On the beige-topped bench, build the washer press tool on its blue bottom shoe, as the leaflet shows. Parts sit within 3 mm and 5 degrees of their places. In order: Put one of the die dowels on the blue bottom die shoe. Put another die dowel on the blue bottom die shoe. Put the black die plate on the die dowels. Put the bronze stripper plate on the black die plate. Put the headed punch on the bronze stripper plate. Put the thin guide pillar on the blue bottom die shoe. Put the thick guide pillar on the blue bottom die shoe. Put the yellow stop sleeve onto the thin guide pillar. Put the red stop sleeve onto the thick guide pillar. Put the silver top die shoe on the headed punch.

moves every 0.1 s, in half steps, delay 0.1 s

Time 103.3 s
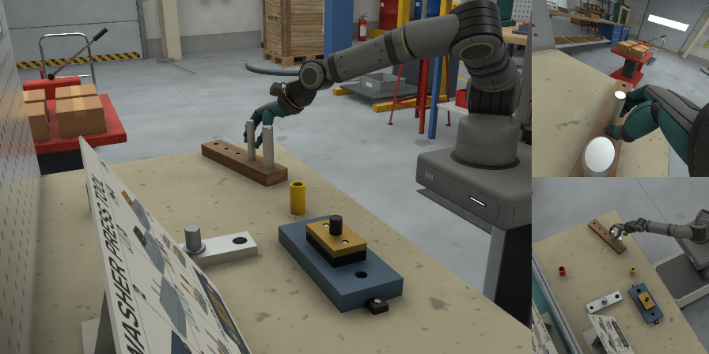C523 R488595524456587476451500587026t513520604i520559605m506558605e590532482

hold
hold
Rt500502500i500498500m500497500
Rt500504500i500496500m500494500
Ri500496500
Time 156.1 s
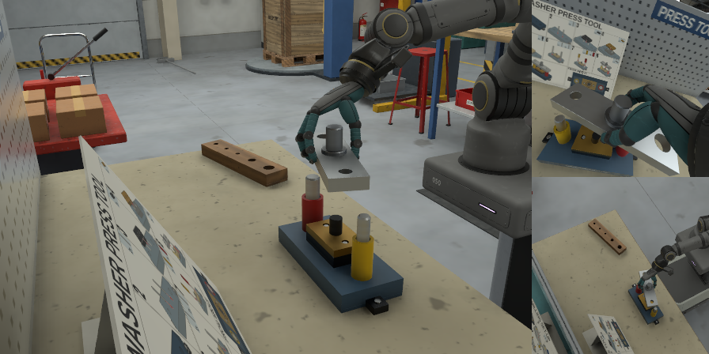C523 R523567426504589454400500490050t514508605i520570605m505570605e621518476

hold
R499496502
R499500497500492500500t503532493
R499502491500486500500
R497500486500476500500
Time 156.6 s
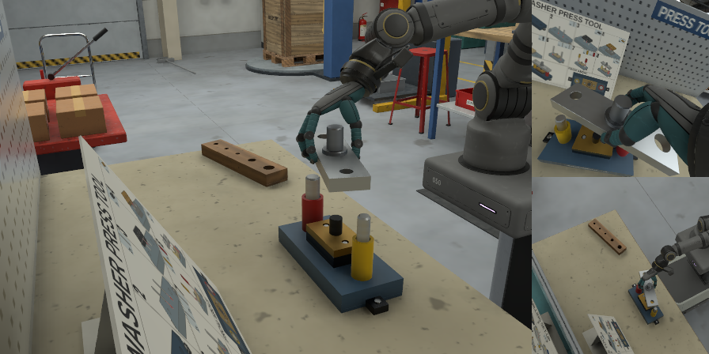C523 R523568426505589455401500488050t513508605i520570605m505570605e620518476

R498496480500470500500
R498498480500466500500
R498506480500468500500
R499520487500476500500
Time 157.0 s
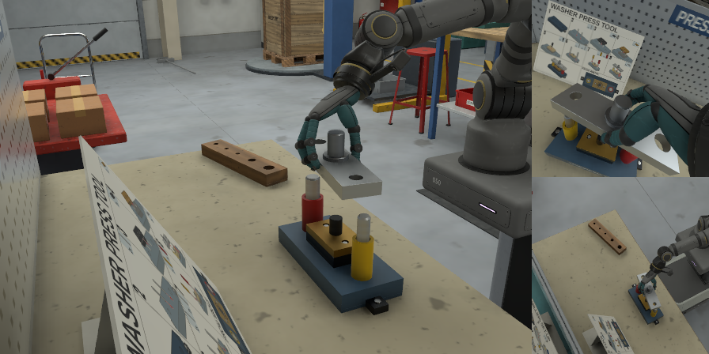C523 R523569422513589457404500471050t513508605i520570605m505570605e614518477

R499528493498486499500
R500522500
hold
R500498504500500500500
